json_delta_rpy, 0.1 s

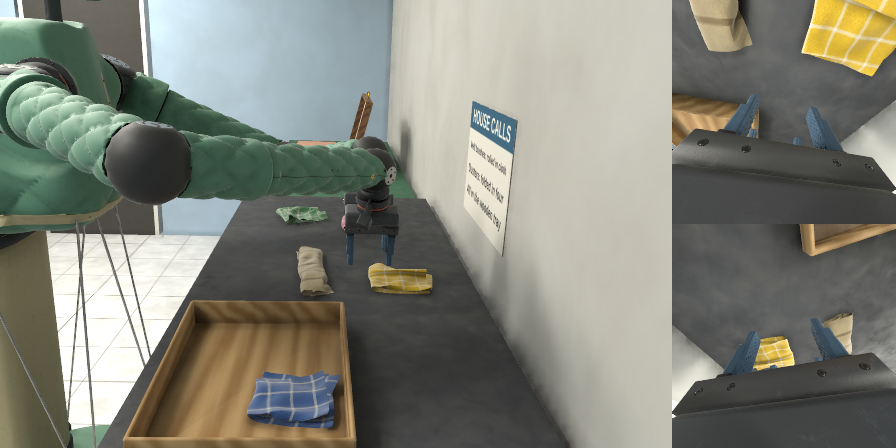R 796 -230 978, 0 19 -98, -100 1 0, 71. L 794 -148 979, 0 -29 -96, 100 0 0, 67. Base. Camera 720 -1458 1431, 0 96 -29, 100 1 2

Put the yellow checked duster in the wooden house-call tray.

{"right": {"position": {"x": 7.3, "y": 15.8, "z": -3.4}, "rotation": {"roll": 0.4, "pitch": 0.0, "yaw": -0.2}, "grip": 0.62}, "left": {"position": {"x": 7.0, "y": 15.9, "z": -3.2}, "rotation": {"roll": 0.3, "pitch": 0.0, "yaw": -0.2}}}
